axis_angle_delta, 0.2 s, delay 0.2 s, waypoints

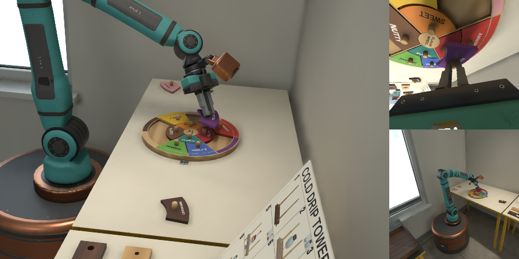R 585 94 88, 52 -26 -81, 42 91 -2, 13. Base. Camera 1132 -1115 687, -39 80 -45, 88 46 6

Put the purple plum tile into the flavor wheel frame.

position: 4.1 -2.5 -0.3; rotation: -0.02 0.03 -1.00 20.7; gripper: 0.0
base: 0.0 0.0 0.0
